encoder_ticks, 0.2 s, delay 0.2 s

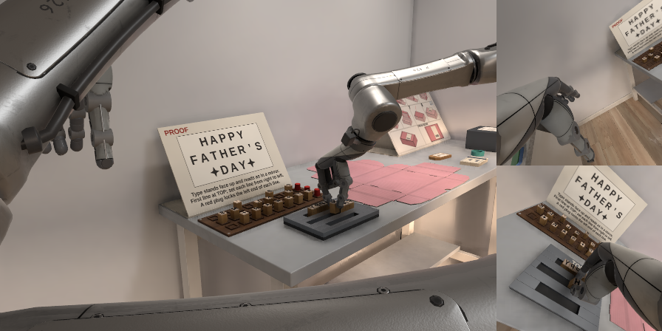R joints 90 67 -86 102 -109 64 -113, 643 -219 48, -7 1 -100, 99 -10 -7, 3, tips 16 36 134, 17 62 135, 7 49 67, -12 47 60. L joints 61 71 -17 122 76 -106 54, 585 335 280, 0 0 -100, -100 0 0, 104, tips 9 10 133, 25 -112 135, 6 -113 135, -11 -113 131. Torso joints 555. Base. Camera 142 495 364, 72 -65 -25, -68 -73 -5
3070,2810,1066,3204,805,2774,759,3,16,36,134,17,62,135,7,49,67,-12,47,60,2741,2853,1858,3437,2912,843,2657,104,9,10,133,25,-112,135,6,-113,135,-11,-113,131,555,0,0,2048

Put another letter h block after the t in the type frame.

3068,2817,1051,3243,736,2756,819,0,18,55,127,20,44,128,7,49,67,-12,47,60,2739,2853,1857,3437,2911,844,2658,104,9,10,133,25,-112,135,6,-113,135,-11,-113,131,556,0,0,2048
